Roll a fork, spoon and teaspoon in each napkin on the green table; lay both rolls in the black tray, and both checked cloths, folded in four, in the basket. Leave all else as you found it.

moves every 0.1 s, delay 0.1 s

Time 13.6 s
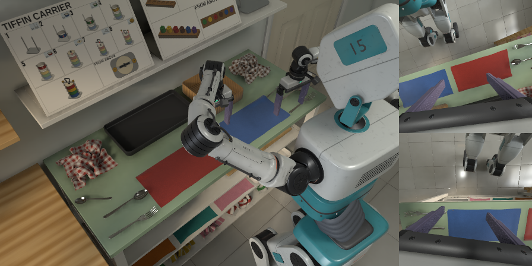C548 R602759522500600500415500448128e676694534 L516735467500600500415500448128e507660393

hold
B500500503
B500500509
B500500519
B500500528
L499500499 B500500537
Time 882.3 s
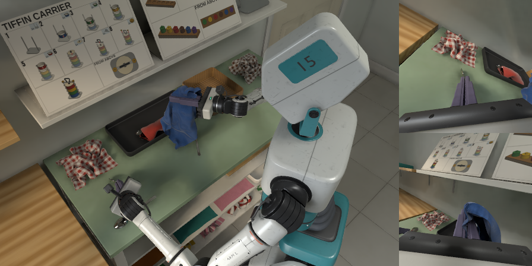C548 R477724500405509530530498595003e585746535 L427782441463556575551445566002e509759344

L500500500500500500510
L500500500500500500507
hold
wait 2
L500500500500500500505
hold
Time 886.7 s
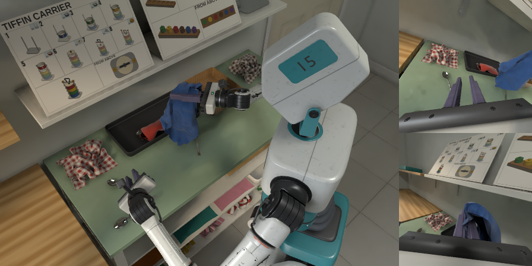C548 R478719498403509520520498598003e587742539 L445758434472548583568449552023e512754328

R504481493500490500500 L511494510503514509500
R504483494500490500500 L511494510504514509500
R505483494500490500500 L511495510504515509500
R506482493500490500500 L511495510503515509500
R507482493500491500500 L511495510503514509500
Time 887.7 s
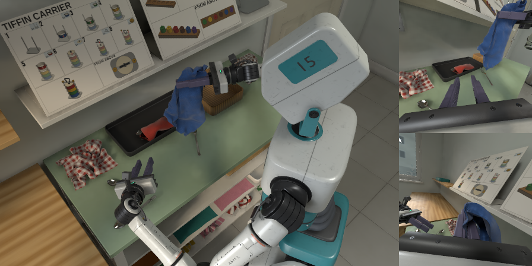C548 R485700491402510485485498599003e600724549 L457752445509532594597474500034e508757340

R509484494500491500500 L511495509503514509500
R510484493500491500500 L512496509503514508503
R510484493500491500500 L512496508504515508500
R509484494500491500500 L511496508504515509500
R509485494500492500500 L510496508503514509500
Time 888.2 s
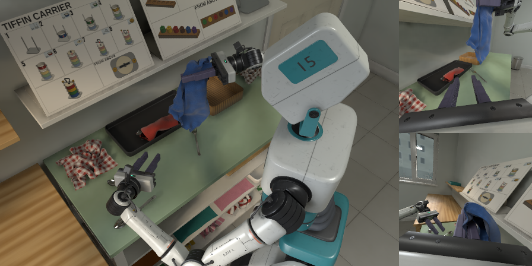C548 R490691487406510469468498595003e607716552 L463749450530528591595491471037e502755349

R508487495500493500500 L511496508503513508500
R507489495500494500500 L510497507503512507500
R505491496500495500500 L508498505502510506503
R504494497500496500500 L506498504501507505500
R503496498 L503498502501504503500
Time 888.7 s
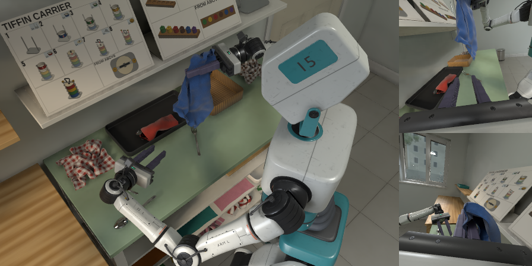C548 R494684485410510457457498590003e609712552 L469747453547529584586507449037e497750358

hold
L501500500500501500500
hold
R500500500
hold
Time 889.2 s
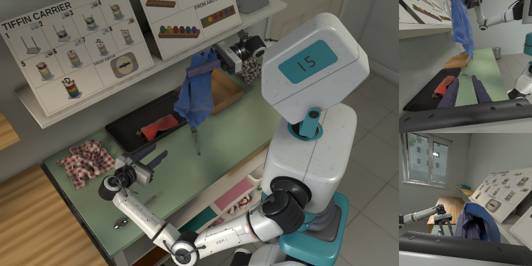C548 R495683484411510456455498589003e610711552 L470747454550529582583510446040e496749360

hold
hold
hold
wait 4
L503500502
L507499505
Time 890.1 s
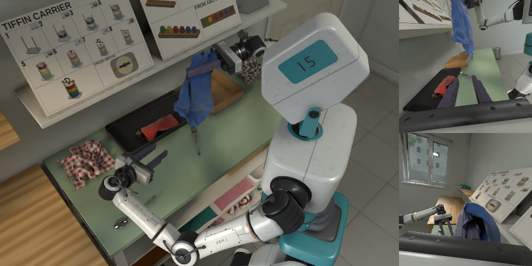C548 R495683484411510456455498589003e610711552 L470747454549529582584510446040e497749360

L513499509
L517498512
L522497516
L525496518
L527497518e509511505
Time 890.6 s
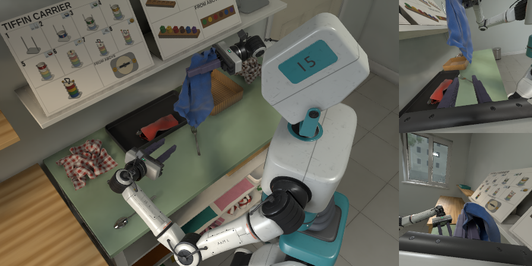C548 R495683484411510456455498589003e610711552 L479746461549530582584510446040e499752360

L527497518
L526497519
L524497518
L521499517
L517500516500500500497
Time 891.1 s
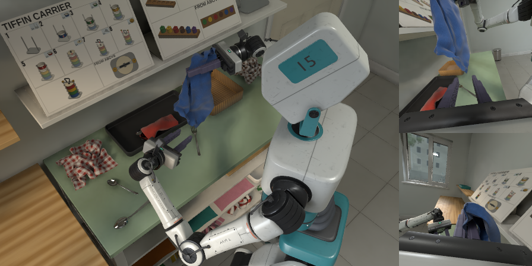C548 R495683484411510456455498589003e610711552 L493744471549530582584510446040e502757363

L513502515500500500497
L511502514
L509503514
L508503514
L508503514
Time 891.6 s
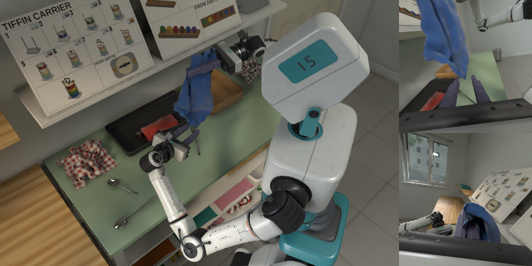C548 R495683484411510456455498589003e610711552 L500745479550530582583510446037e504759367

L507503513
L507502512
L506502510
L504502507
L503501504
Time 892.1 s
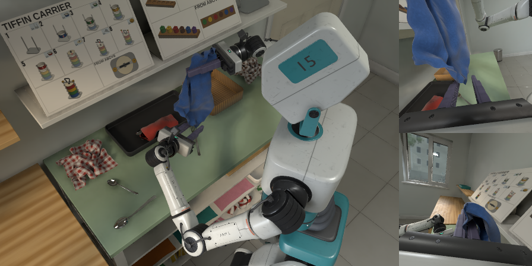C548 R495683484411510456455498589003e610711552 L504747485549530582584510446037e505759372

L502500502
hold
hold
hold
L500502502500500500495
L500503504
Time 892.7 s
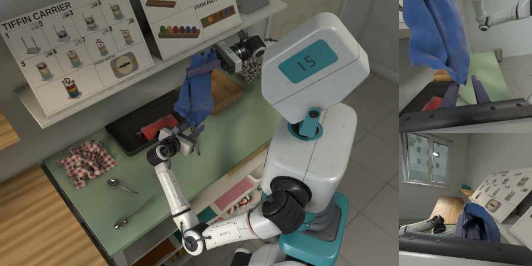C548 R495683484411510456455498589003e610711552 L504747486549530582584510446037e505760372

L500503504
L500503504
hold
L500501501500500500495
hold
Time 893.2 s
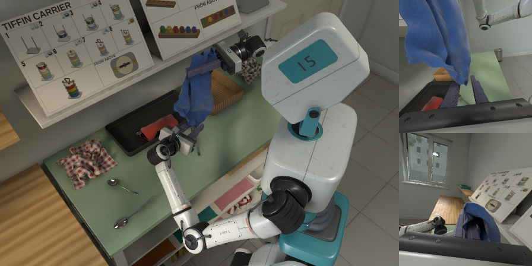C548 R495683484411510456455498589003e610711552 L504748488549530582584510446027e505760374

L500500500500500500495
hold
L500500500500500500495
hold
L500500500500500500495
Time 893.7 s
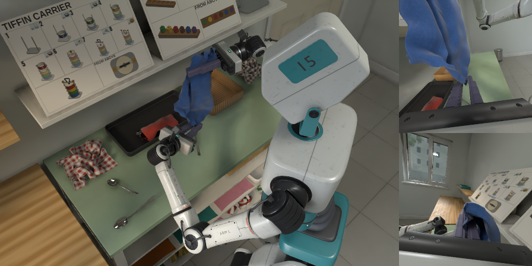C548 R495683484411510456455498589003e610711552 L504748488549530582584510446017e505760374

hold
L500500500500500500496
hold
L500500500500500500497
hold
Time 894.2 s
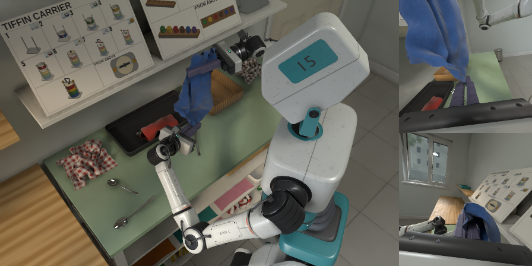C548 R495683484411510456455498589003e610711552 L504748488549530582584510446002e505760374

L500500500500500500506
hold
hold
hold
hold
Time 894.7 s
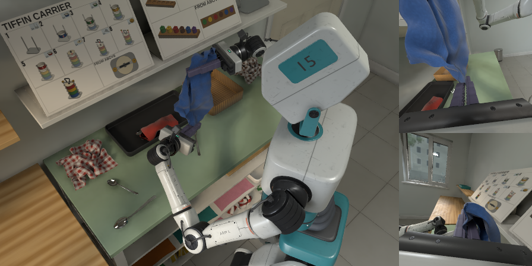C548 R495683484411510456455498589003e610711552 L504748488549530582584510446006e505760374

L500500500500500500497
hold
hold
L500500500500500500504
hold
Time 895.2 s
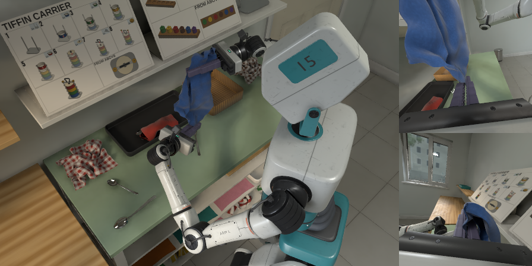C548 R495683484411510456455498589003e610711552 L504748488549530582584510446002e505760374

L500500500500500500504
hold
hold
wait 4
R501501500499500499500 L498498498
R501504501 L497495496
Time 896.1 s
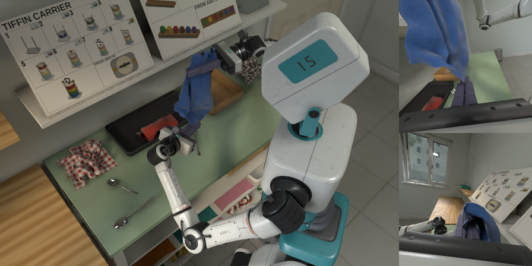C548 R495683484411510456455498589003e610711552 L504748488549530582584510446002e505760374

R502507501498500499500 L494491493
R503509502497500498500 L492488490e497497498
R504512503496500498500 L489486487
R505514503496500498500 L488484486
R505514503496500497500 L487482486
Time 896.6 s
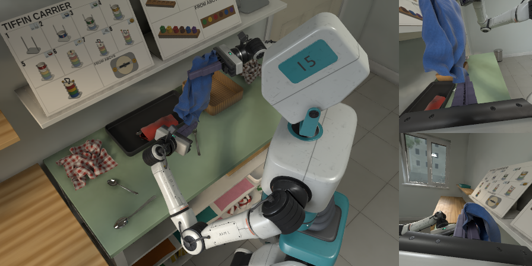C548 R496687485411510456456503590003e613712552 L501743484549530582584510446002e503758372

R505514503496500497500 L487482485
R505515504495501498500 L487482485
R505515504495501498500 L488482486
R506514504496500497500 L488481487
R505514503496500497500 L488480487
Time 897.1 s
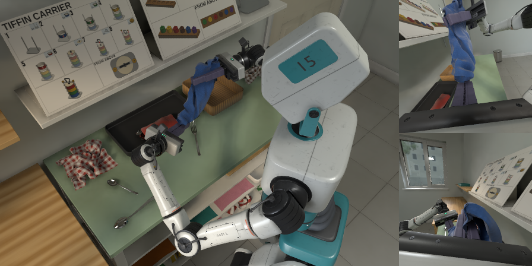C548 R499695487411510456457513589003e621713552 L493733476549530582584510446002e499752369

R505515503495500497500 L490479488
R505515504495501498500 L491478490
R505515504495501498500 L491476491
R505515503495500497500 L492476491
R505514503496500497500 L492477491
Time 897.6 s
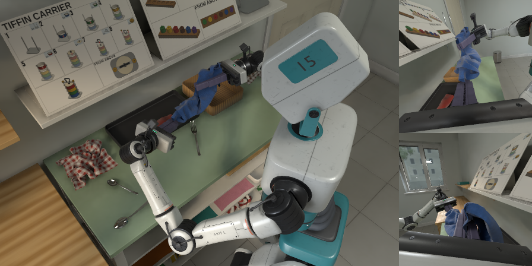C548 R502703489411510456459523588003e628713551 L488721469550530582584510446002e494745368

R505514504496501498500 L492476491
R505515504495501498500 L492476491
R505515503495500497500 L492476492
R505514503496500497500 L492476492
R505514502496500498500 L492477492
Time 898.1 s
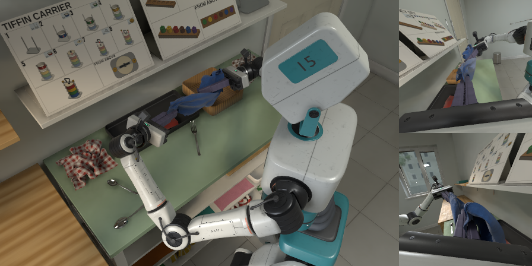C548 R505711491411510455461533586003e634711549 L483708464550530582583510446002e489737368

R503511499497499498500e504507498 L494483493
R502507498498499498500e500516498 L496488495
R502506501498500499500e503520497 L496490497
R503506505498501499500e506518496 L496491497
R502505504e503518496 L497492497
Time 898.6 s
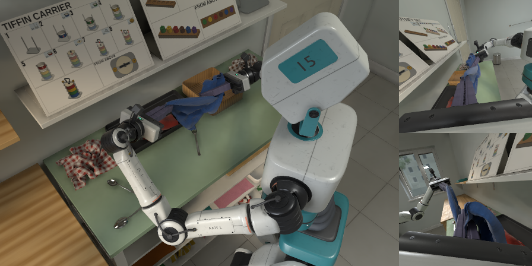C548 R506716492411510455462538584003e637716548 L480699461550530582583510446002e487730368

R501504502e501513497 L497494497501499500500
R501503501500500500500e502505498
Re501501499
hold
R500501500
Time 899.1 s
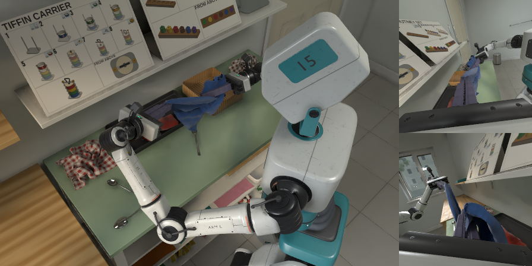C548 R507717493411510456463540584003e638721547 L480697461549530582584510446002e487729368

hold
hold
hold
hold
hold
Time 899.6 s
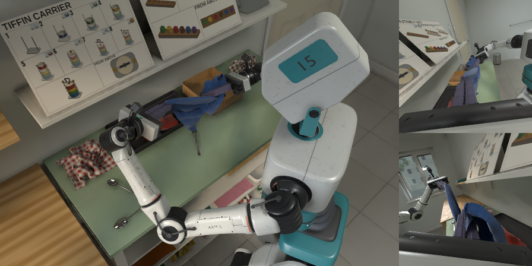C548 R507717493411510456463540584003e638722547 L480697461549530582584510446002e487729368

hold
hold
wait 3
R500500500500500500500
hold
hold
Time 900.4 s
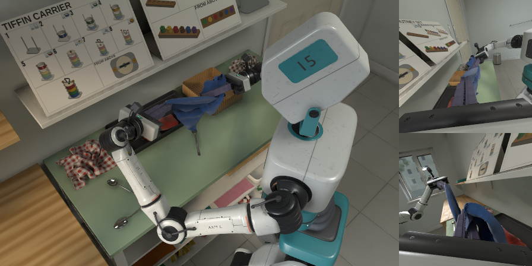C548 R507717493411510456463540584003e638721547 L480697461549530582584510446002e487729368

hold
R500501500501500500517
hold
hold
hold
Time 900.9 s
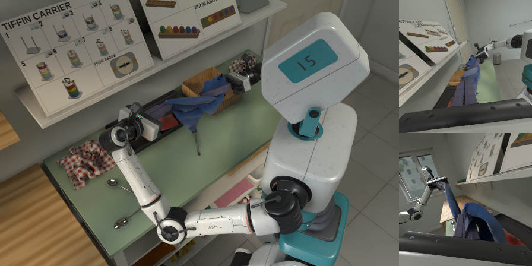C548 R507717493411510456463540584010e638721547 L480697461549530582584510446002e487729368

hold
L500500500
R500500500500500500525
hold
hold
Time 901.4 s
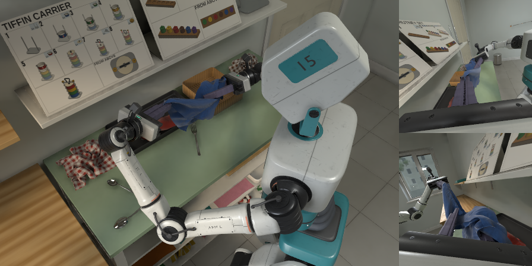C548 R507717493411510456463540584045e638721547 L479697460549529582584510446002e487729368

hold
hold
hold
hold
hold
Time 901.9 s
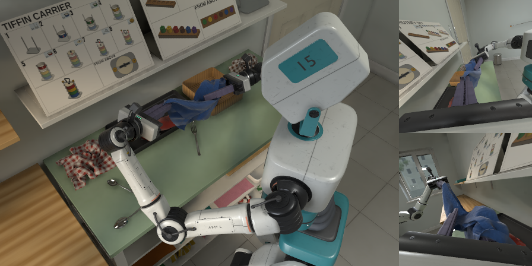C548 R507717493411510456463540584045e638721547 L479697460549529582584510446002e487729368

hold
R501500500499500499500e501505499 L500499500
R502501500499500499506e502508498 L500498500
R504501501498500499500e503511496 L500495500
R505499502498500499512e504514495 L499493499
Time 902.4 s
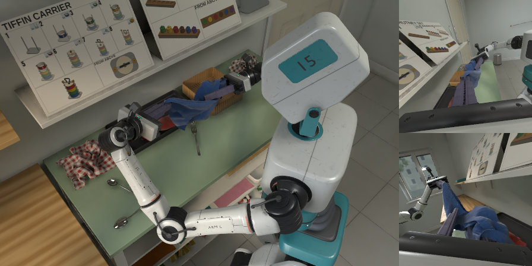C548 R508718493411510456463541584045e638723546 L479696460549529582584510446002e487729368

R506499503497500498500e505515494 L499492499
R507499504496500498517e507515493 L499491499
R508499504496500498500e508517492 L499490499
R510499505496500498503e508518490 L499489499
R511499505496501498500e508517489 L499490499
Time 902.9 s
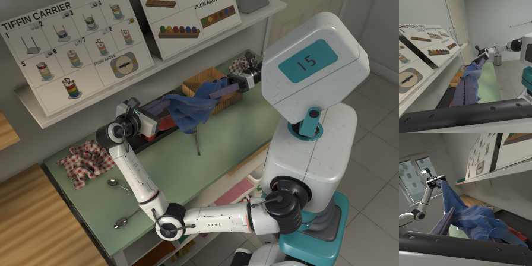C548 R512717495411510455465548581067e641731543 L479691460549529582584510446002e486725369

R511499505496501498500 L500490499
R511498506495500498500 L499490499
R512499506495500498496 L499490500
R513499507496501498500 L499490500
R513499506497501498495 L499490499
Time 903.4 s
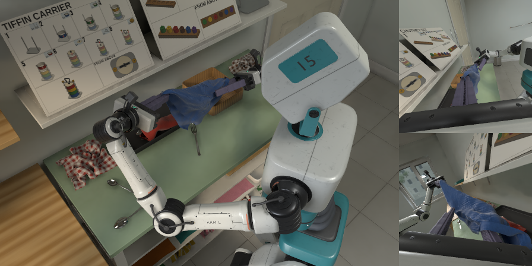C548 R518716499411510455468556576067e646740536 L478686459549529582584510446002e485721370

R511499506497500498500 L499490499
R510499505497500498500 L499490499
R508499504497500499500 L499491499
R506499503498500499500e500510493 L499493499
R504499503499500499500e497511494 L499496500
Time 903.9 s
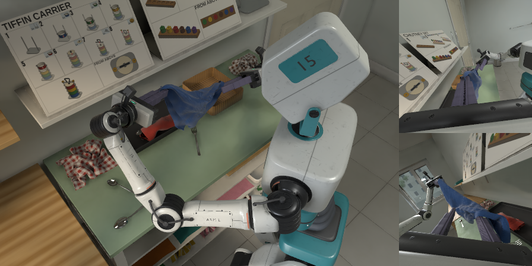C548 R524716501411510455470561573062e650745531 L478680459549529582584510446002e484716371

R503499502499500499500e496509496 L500497500
hold
hold
hold
hold
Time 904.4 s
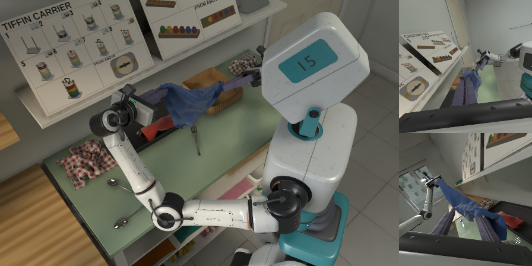C548 R525715502411510455471562573062e648749529 L478680459549529582584510446002e484715372

hold
hold
hold
hold
hold
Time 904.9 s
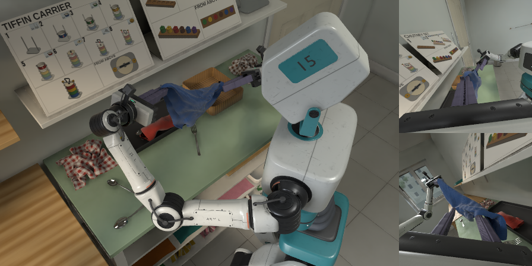C548 R525715502411510455471562573062e648749529 L478680459549529582584510446002e484715372

hold
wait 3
L499499499
L499497498
L498495497
L498494497
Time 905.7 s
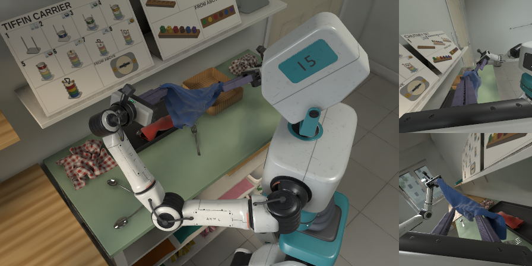C548 R525715502411510455471562573062e648749529 L477679458549529582584510446002e484715372

L497492496
L497490495
L497490494
L497490494
L496489494
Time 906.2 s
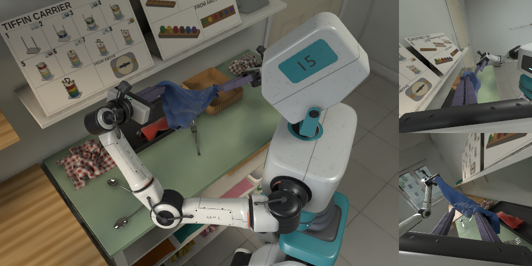C548 R525715502411510455471562573062e648749529 L476675456549529582584510446002e483711371

L497490494
L497490494
L497490494
L496490494
L496490494
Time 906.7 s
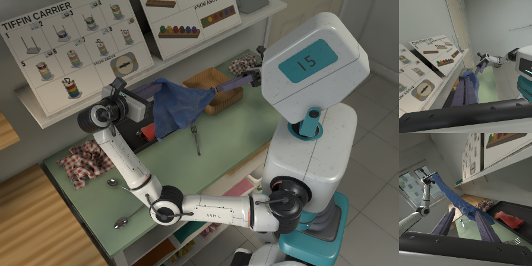C548 R525715502411510455471562573062e648749529 L474669453549529582584510446002e483705371

L497490495
L497490495
L497491495
L498493496
L498495498
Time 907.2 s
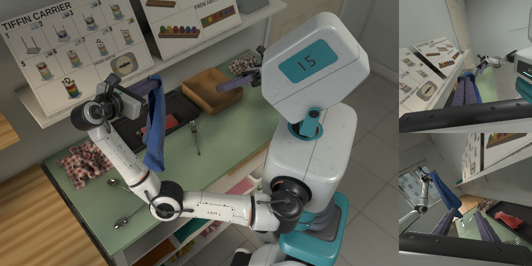C548 R525715502411510455471562573062e648749529 L472663449549529582584510446002e484700371

L499497499
hold
hold
hold
hold
